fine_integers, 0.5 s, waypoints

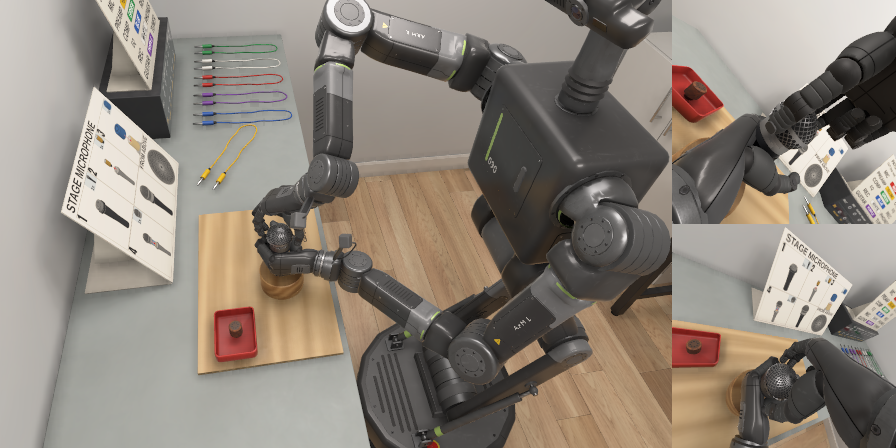R 480 -76 176, 0 0 -100, 83 -55 0, 65, tips 15 7 124, 24 86 125, 6 87 126, -10 40 66, -22 39 60. L 514 -130 127, 50 -86 8, -87 -50 0, 11, tips 15 -16 124, 18 -45 86, 5 -38 71, -10 -34 65, -20 -32 63. Base. Camera 525 587 951, -16 -65 -74, -98 18 5
47996,-7597,17613,27689,14834,-46,6459,1492,706,12441,2385,8647,12550,603,8681,12559,-971,3992,6603,-2165,3922,5984,51408,-12981,12669,15135,-8683,16303,1073,1534,-1585,12426,1814,-4490,8574,479,-3826,7084,-984,-3426,6489,-1968,-3199,6345,0,0,0

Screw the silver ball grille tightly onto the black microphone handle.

47957,-7602,17571,27652,14941,-31,5510,1492,1206,12441,2385,8147,12550,602,8157,12559,-974,3984,6603,-2149,3924,5991,51417,-12904,12719,15276,-8855,16261,1196,1543,-1586,12426,1800,-4457,8597,496,-4140,6447,-1044,-3765,5932,-1813,-3189,6357,6,28,-1
